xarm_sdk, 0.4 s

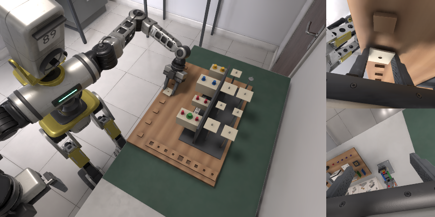R 420 -240 370, 0 0 -100, 0 100 0, 110. L 244 422 38, 5 -49 -87, 100 9 0, 44. Base. Camera 671 -102 877, -37 41 -83, 74 67 0
right.set_servo_cartesian([420.1, -239.9, 370.0, 180.0, 0.0, -179.9])
right.set_gripper_position(850)
left.set_servo_cartesian([243.8, 422.1, 37.5, 179.7, 29.8, 95.2])
left.set_gripper_position(341)
base.move(0.0, 0.0, 0.0)

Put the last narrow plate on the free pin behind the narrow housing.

right.set_servo_cartesian([420.1, -239.7, 370.0, 180.0, 0.0, -179.9])
left.set_servo_cartesian([243.8, 422.1, 46.0, 179.7, 29.8, 95.2])
left.set_gripper_position(288)
base.move(-0.1, 0.0, 0.0)
